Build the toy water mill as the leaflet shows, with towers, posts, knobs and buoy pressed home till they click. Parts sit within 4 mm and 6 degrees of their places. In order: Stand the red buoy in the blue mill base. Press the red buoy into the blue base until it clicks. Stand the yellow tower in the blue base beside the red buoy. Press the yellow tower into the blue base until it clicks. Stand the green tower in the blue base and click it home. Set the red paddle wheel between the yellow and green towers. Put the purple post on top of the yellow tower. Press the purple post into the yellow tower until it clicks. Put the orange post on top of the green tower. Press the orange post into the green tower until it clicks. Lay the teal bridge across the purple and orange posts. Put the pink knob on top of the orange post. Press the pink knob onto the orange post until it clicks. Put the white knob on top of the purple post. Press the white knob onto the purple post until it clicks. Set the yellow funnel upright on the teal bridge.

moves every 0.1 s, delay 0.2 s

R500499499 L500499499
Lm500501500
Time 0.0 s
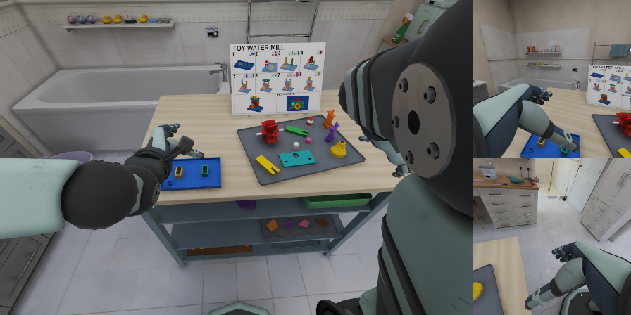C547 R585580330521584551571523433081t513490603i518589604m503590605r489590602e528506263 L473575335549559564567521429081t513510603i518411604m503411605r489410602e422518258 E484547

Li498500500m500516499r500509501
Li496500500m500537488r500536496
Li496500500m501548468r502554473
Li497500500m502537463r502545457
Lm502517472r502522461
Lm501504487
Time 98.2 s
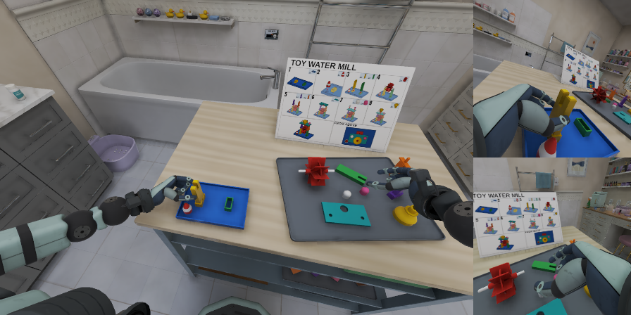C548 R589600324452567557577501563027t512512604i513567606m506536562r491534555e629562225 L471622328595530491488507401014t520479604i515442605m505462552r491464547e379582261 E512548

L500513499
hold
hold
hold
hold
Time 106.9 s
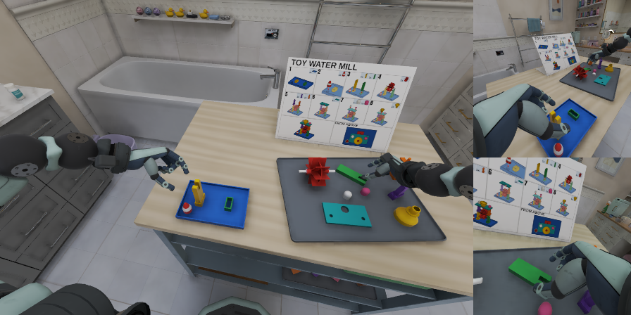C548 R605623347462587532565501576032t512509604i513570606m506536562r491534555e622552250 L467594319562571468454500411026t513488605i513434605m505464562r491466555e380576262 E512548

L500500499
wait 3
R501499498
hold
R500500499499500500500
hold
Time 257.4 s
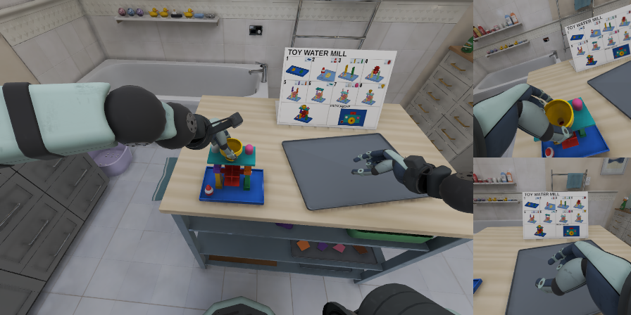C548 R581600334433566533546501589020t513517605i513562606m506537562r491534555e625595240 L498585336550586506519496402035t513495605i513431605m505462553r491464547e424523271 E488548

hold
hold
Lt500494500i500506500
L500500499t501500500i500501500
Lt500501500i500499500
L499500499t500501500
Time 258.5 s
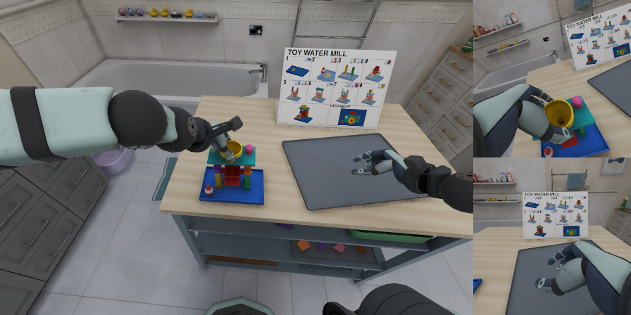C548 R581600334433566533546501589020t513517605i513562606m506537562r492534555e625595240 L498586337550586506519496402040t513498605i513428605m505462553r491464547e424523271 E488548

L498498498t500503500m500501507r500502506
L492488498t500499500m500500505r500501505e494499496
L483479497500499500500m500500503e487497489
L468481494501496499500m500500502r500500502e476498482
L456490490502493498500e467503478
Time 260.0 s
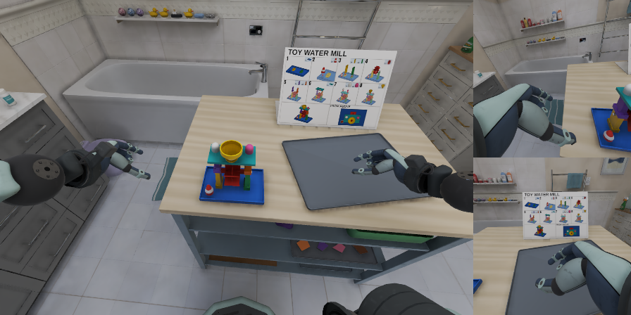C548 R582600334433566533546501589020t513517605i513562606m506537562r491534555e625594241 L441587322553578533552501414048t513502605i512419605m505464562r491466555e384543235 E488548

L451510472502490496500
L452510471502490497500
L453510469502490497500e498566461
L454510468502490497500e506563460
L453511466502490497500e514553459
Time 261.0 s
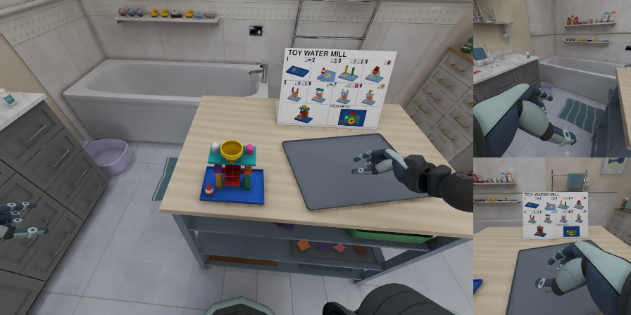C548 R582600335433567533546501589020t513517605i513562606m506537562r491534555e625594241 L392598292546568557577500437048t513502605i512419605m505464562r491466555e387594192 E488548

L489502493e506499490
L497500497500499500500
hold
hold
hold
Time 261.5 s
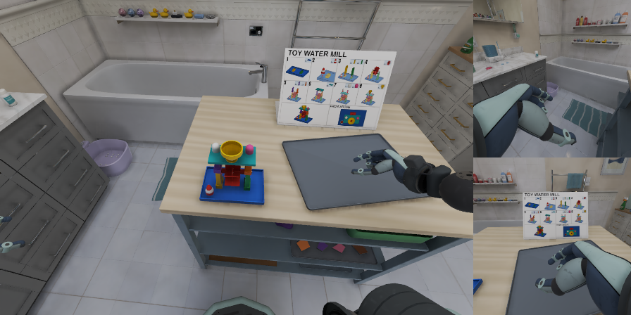C548 R582600335433567533546501589020t513517605i513562606m506537562r491534555e625594241 L387599288545567559580499440048t513502605i512419605m505464562r491466555e390595186 E488548

hold
hold
L501500501
hold
hold
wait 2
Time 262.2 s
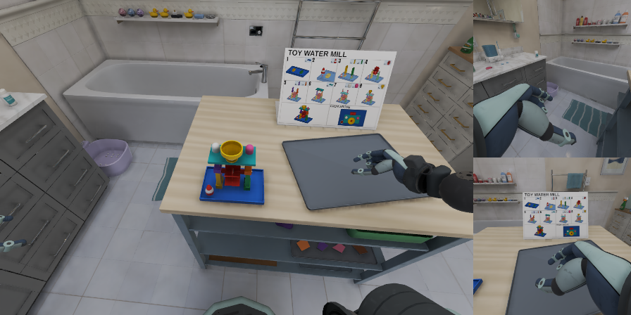C548 R582600334433567533546501589020t513517605i513562606m506537562r491534555e625594241 L387599289545567559580499440048t513502605i512419605m505464562r491466555e390595187 E488548

hold
hold
hold
hold
hold
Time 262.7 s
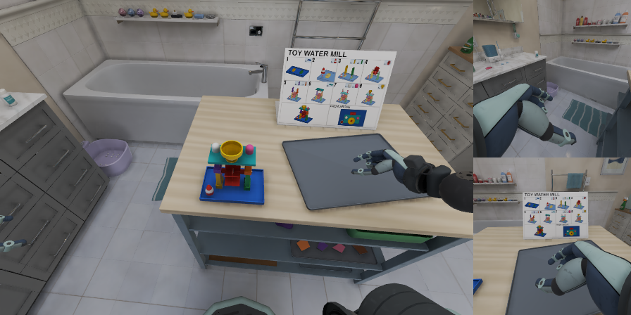C548 R582600334433567533546501589020t513517605i513562606m506537562r491534555e625594241 L387599289545567559580499440048t513502605i512419605m505464562r491466555e390595187 E488548

hold
hold
hold
hold
hold
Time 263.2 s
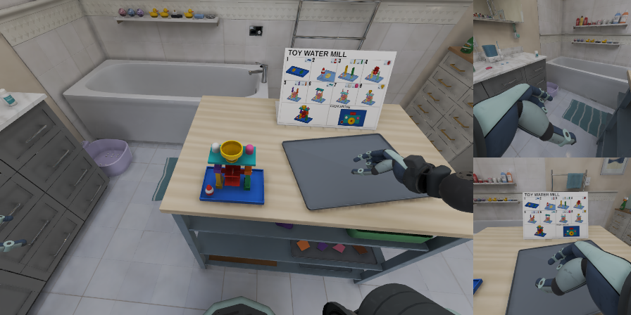C548 R582600334433567533546501589020t513517605i513562606m506537562r491534555e625594241 L387599289545567559580499440048t513502605i512419605m505464562r491466555e390595187 E488548

done
